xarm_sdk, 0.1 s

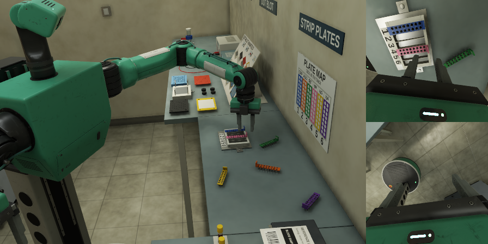R 351 -467 250, 0 0 -100, 0 -100 0, 110. L 545 461 68, 1 0 -100, 100 10 1, 38. Base. Camera 855 -670 694, -41 79 -45, 90 42 -9
right.set_servo_cartesian([350.5, -466.9, 250.2, 180.0, 0.0, 0.0])
right.set_gripper_position(850)
left.set_servo_cartesian([545.4, 461.0, 68.0, 179.7, 0.0, 95.5])
left.set_gripper_position(294)
base.move(0.0, 0.0, 0.0)

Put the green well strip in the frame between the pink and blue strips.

right.set_servo_cartesian([351.4, -466.9, 249.7, 180.0, 0.0, 0.0])
left.set_servo_cartesian([581.8, 462.8, 69.7, 180.1, 0.0, 77.7])
